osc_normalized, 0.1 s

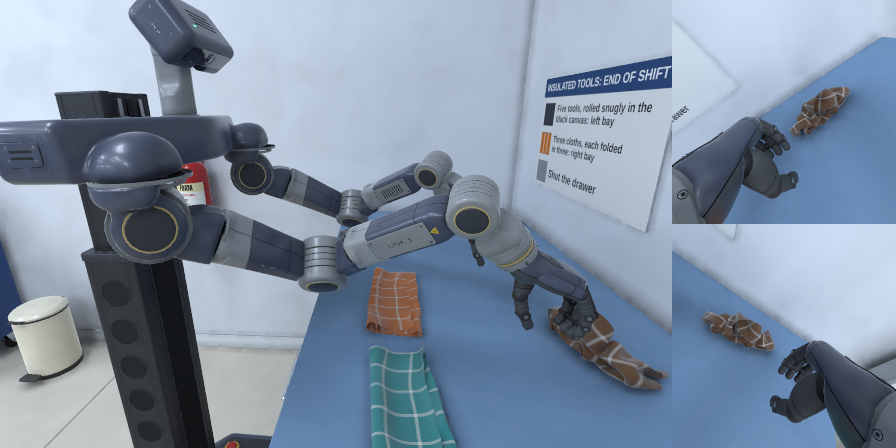R 660 -142 962, 8 10 -99, 100 1 9, 34, tips 15 22 124, 21 71 125, 4 71 126, -13 72 122, -27 74 110. L 652 100 962, 9 -10 -99, -100 -1 -8, 33, tips 15 -22 124, 21 -71 125, 4 -71 125, -13 -71 122, -27 -73 110. Base. Camera 406 -657 1282, -12 95 -30, 99 12 -4

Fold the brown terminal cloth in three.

[0.007, 0.004, -0.002, -0.001, -0.007, 0.000, 0.26, -0.001, -0.010, 0.000, 0.000, 0.006, 0.000, 0.000, 0.008, 0.000, 0.000, 0.008, 0.000, 0.001, 0.011, 0.000, 0.019, 0.001, -0.008, -0.001, -0.007, 0.000, 0.24, 0.001, 0.011, 0.000, 0.000, -0.012, 0.000, 0.000, -0.012, 0.000, 0.000, -0.009, 0.000, 0.000, -0.011, 0.000, 0.000, 0.000, 0.000]
